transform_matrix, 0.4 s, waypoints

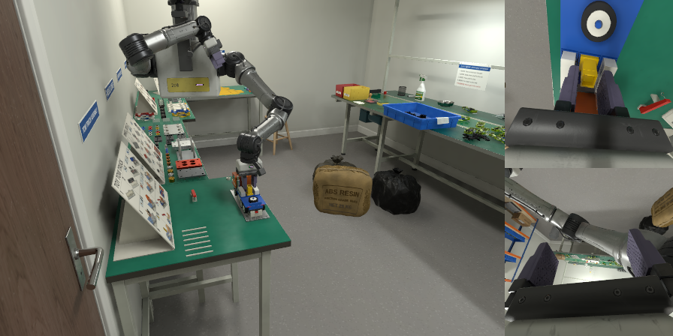R 207 166 532, 16 43 -89, -95 -16 -25, 94. L 584 286 102, -1 -1 -100, 26 -97 1, 27. Base. Camera 1739 260 674, -92 3 -40, 4 100 -1
right matrix: 0.252 -0.955 0.159 0.207 -0.889 -0.163 0.428 0.166 -0.382 -0.249 -0.890 0.532; gripper: 0.094
left matrix: 0.967 0.256 -0.014 0.584 0.255 -0.967 -0.012 0.286 -0.017 0.008 -1.000 0.102; gripper: 0.027
base: 0.000 0.000 0.000

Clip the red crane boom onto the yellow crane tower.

left matrix: 0.966 0.257 -0.011 0.565 0.256 -0.966 -0.012 0.241 -0.013 0.009 -1.000 0.155
